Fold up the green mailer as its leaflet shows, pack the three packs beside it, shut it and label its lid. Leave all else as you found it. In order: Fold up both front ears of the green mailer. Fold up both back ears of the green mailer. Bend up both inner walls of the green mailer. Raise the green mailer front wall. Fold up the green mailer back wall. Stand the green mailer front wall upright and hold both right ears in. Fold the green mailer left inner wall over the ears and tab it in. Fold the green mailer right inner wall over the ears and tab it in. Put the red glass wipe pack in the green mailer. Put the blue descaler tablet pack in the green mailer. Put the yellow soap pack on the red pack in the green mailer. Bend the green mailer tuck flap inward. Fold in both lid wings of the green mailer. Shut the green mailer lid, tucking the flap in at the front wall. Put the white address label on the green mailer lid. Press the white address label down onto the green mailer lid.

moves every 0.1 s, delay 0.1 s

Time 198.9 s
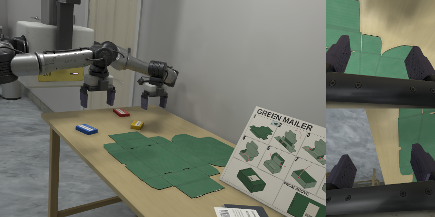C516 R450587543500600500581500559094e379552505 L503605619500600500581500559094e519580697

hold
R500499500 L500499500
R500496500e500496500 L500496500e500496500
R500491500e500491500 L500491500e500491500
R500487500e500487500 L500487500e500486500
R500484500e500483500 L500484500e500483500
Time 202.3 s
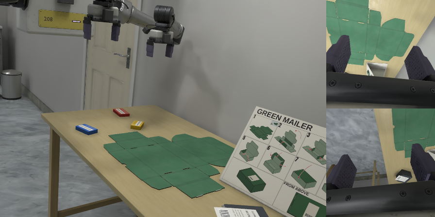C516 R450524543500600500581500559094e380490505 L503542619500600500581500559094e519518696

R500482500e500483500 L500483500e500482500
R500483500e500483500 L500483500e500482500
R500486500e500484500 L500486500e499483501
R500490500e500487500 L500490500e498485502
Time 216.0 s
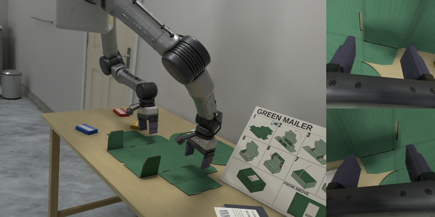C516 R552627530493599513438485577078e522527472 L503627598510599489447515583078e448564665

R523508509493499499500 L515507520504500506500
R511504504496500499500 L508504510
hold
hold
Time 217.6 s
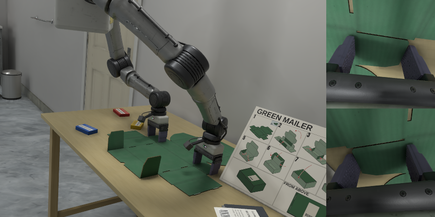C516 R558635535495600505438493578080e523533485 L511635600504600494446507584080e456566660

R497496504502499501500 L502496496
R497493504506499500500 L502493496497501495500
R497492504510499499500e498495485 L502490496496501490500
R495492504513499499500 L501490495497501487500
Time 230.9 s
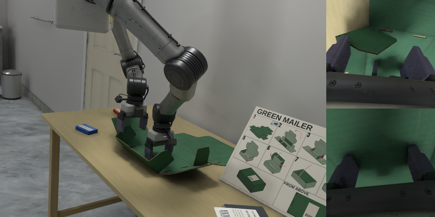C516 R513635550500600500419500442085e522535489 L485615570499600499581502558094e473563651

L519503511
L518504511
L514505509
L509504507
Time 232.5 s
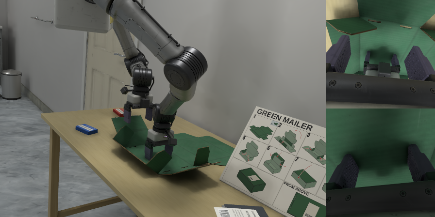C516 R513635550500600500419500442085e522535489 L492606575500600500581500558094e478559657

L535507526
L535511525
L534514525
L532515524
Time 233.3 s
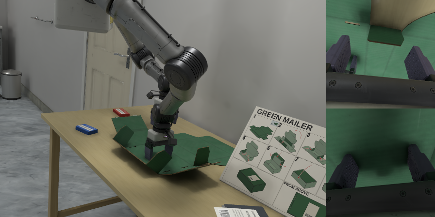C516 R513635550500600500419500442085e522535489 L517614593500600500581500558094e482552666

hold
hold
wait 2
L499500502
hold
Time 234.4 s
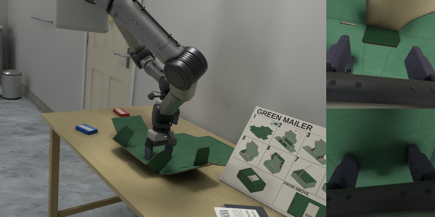C516 R513635550500600500419500442085e522535489 L517618594500600500581500558094e481553665

L500526501
L497516499
L492505496
L491496496
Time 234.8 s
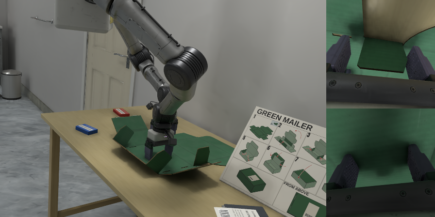C516 R513635550500600500419500442085e522535489 L516627593500600500581500558094e480555662

L491493496
L489490495
L486487492
L484487491
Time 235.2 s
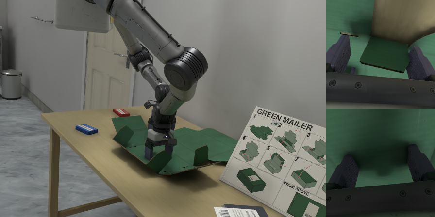C516 R513635550500600500419500442085e522535489 L514623591501600501581498558094e480555663

L481489490
L480490489497500504500
L479491488496501507500
L480492487495501508500
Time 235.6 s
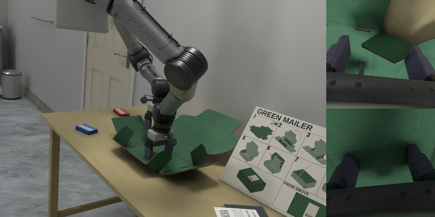C516 R513635550500600500419500442085e522535489 L509617587500600499581500558094e479556663

L480494487495500508500
L480496486495500509500
L480498485494500509500
L480500485494500508500
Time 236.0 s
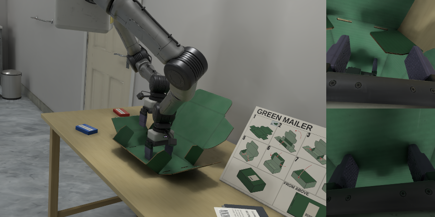C516 R513635550500600500419500442085e522535489 L502613582491599493581511558094e478557661

R501510500500501500509 L481503487495500507500
R501499500 L486504490497500505500
R501484498 L490504493
R502466492501500499500 L493504495
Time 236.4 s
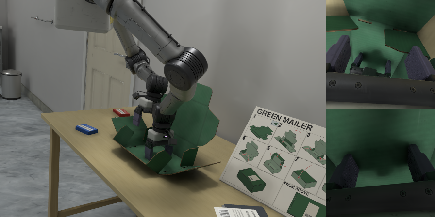C516 R513634550500600500419500442085e523534487 L496614577485598489580519557094e476559658

R503455485501500498500e510470474
R503453480502500497500e508467469
R503457475502500497500
R500471464502500496500
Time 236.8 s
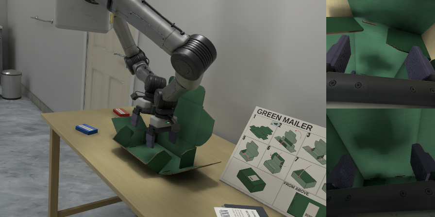C516 R514615543504600503419505442094e526520474 L495614576484598489580519557094e476559658

R498486454503500496500
R495497449504500496500e468493445
R495502450503500495500e463497448
R495504459502500496500
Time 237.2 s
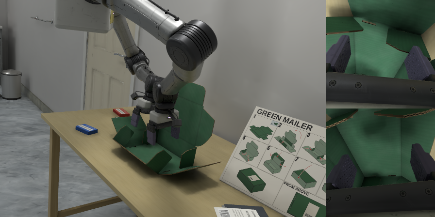C516 R514609523510599507419512442094e515516451 L495614576484598489579520557094e476559658

R497503472502500497500
R499502486
R499501495
hold
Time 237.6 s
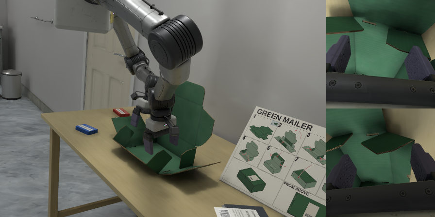C516 R513610513514599510420517443094e510514444 L495614576484598488580520557094e476559658

hold
R501510500
R502517500
R504515503
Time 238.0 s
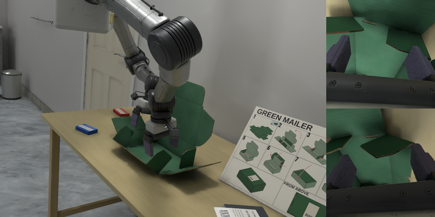C516 R514613513513599510420516443094e510515445 L495614576484598488580520557093e476559658

R507508505
R508505505
R508502505499500501500
R510499507498500503500
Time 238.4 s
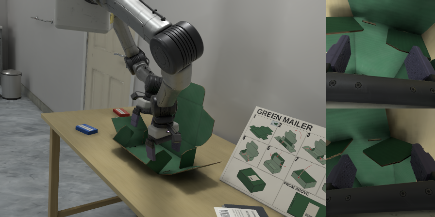C516 R516616515513599509420516443094e511517448 L495614576484598488580520557094e476559658

R513498509498500503500
R515499510498500503500
R514500510497500503500e511500514
R515501510498500503500e506504511
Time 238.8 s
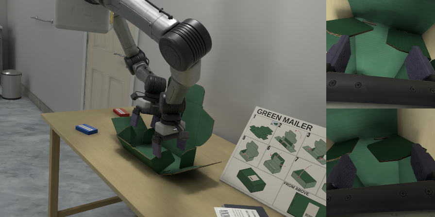C516 R522615519506600504419507442094e518516455 L495614576484598488580520557093e476559658

R514502510498500503500e507504512
R513504509498500503500e509503515
R513504509498500503500e510502516
R511504508e507502512
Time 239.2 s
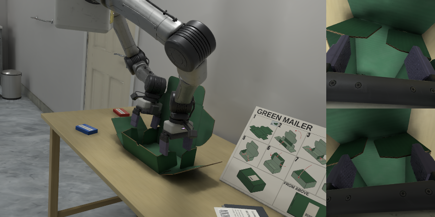C516 R527616523500600500419500442094e522516461 L495614576484598488580520557093e476559658

R508504506500500500500
R507504506
R506503508
R503502507
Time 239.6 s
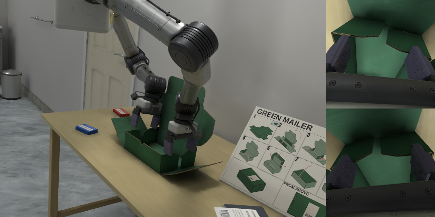C516 R531616526500600500419499442094e523517464 L495614576484598489580519557093e476559658

R499503505 L499501501
R498503503 L499496500
L499491501499500501460
L496491505500494501460
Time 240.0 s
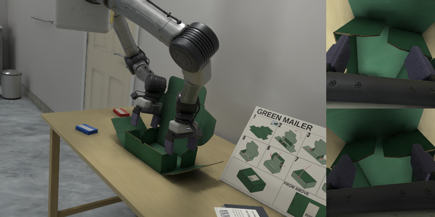C516 R531617527500600500419500442094e523518465 L495612575484598488580520557094e476559658

L492493510502487500460
L487494514503481500460
L485492516503477500460e480501516
L484492518504475499460
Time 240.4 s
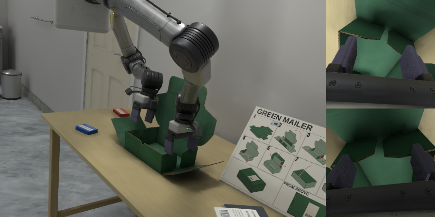C516 R531617527500600500419500442094e523518465 L490609581487598487561518577065e469560664

L484493518504475499460
L484495518504475500460
L485496520504475500467
L486498521504475499500
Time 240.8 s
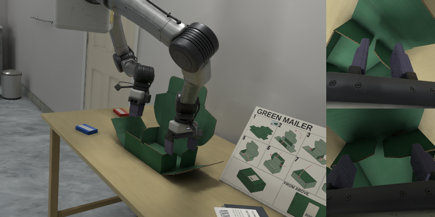C516 R531617527500600500419500442094e523518465 L483606589492599489527512595029e457560670

L487499521504475499500
L487500521504475499500
L487501522504475499500
L487502522503475499500
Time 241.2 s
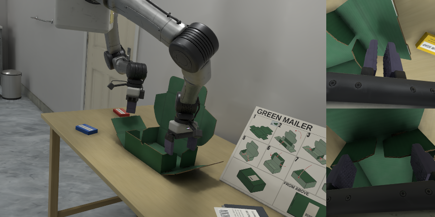C516 R531617527501600500419501442094e523518465 L477606598497600493489506599014e445559676

L487502523504475499500e476492514
L486501522504475499500
L487501521504476500500
L489501517503481500500
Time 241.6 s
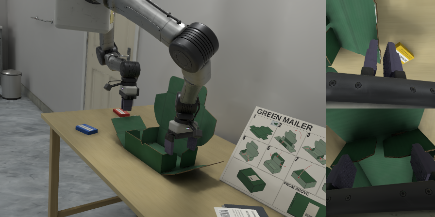C516 R531616527501600500419501442094e523518465 L471606607499600498453501588014e434555681

L493501513502486499500
L496501507501492500500
hold
hold
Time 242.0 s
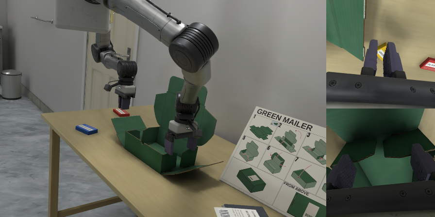C516 R531617527501600500419501442094e523518465 L469607611500600500441500581014e430554682

hold
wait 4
R499502500 L499513498500499500500
R499501500 L498527497500497500500
L497532497
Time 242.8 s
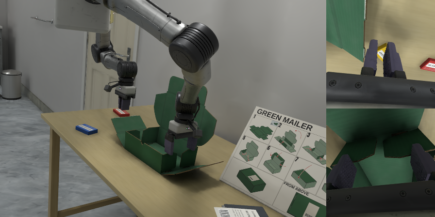C516 R531616527500600500419501442094e523518465 L469611610500600500441500580014e429555680

L499529498
L503518496
L506503492500500500510e507506493
L509485487e511507492
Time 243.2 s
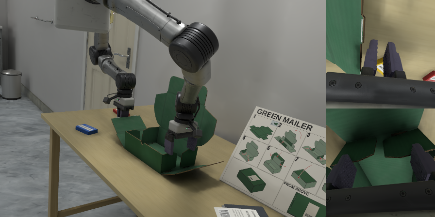C516 R531616527500600500419500442094e523518465 L470621608500600500439500580014e429558677

R499501500500500500476 L513472483500500499527e513508489
L516470478
L518473475500500500540
R499503499 L520478472500500501533
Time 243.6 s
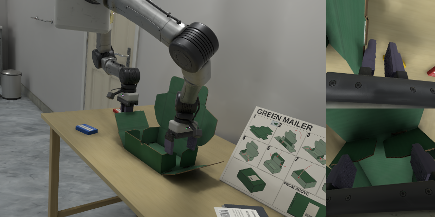C516 R531616527500600500419500442094e523518465 L476610600500600500439500580027e436562670

L522483470500500500534
R499504499 L523489469
L523494469
R498503500 L520501473499500499500e520508474
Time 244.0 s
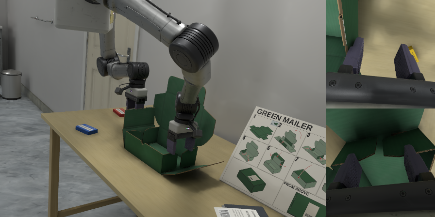C516 R531617527500600500419500442070e523518465 L484603589500600500439500580059e443568659

L516507478497500498500e513504484
L512513483493500495500
L510519485489500492500
L508522488488500492500
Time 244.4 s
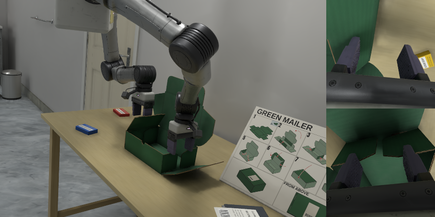C516 R531617527501600500419500442070e523518465 L493607578506600493440509579065e448570652

L507523490490500493500
L507519490494500496500
L507513489
R499503499 L507510490503500502500
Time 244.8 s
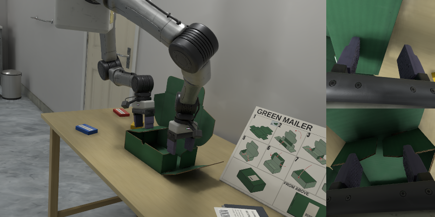C516 R531617527501600500419500442070e523518465 L496616574514597481441524577065e446570650

L505512493506500504497
L502515497508500506500
L499518501509500507487
L497520504510500507500e511501488
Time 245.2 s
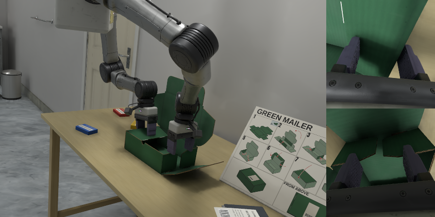C516 R531617527500600500419500442070e523518465 L498620571509599488440515579066e449571645

L496520505509500506470
L496519506506500504500
L496516505502500502490
L497508503500500500462
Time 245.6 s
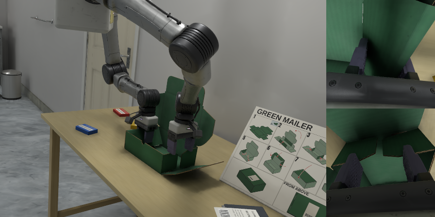C516 R531617527500600500419500442070e523518465 L497629573500600500439500580035e452572641

L497501503
L496497503
L496497504
L496498505
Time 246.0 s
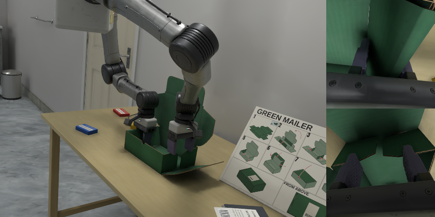C516 R531617527501600500419501442070e523518465 L496630574501600500439500579029e451572642

L496498506
hold
hold
hold
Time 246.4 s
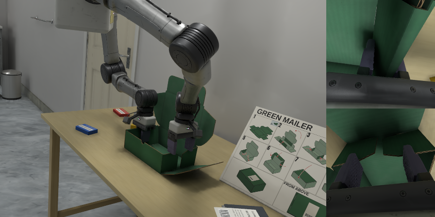C516 R531617527501600500419501442070e523518465 L495629575501600499439502580020e450572644

hold
hold
hold
hold
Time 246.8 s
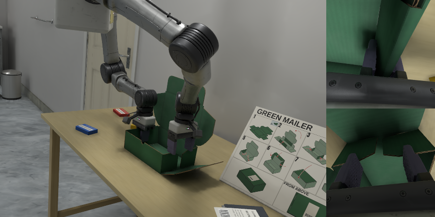C516 R531617527501600500419501442070e523518465 L495629576501600499439502580015e450572644

hold
hold
hold
hold
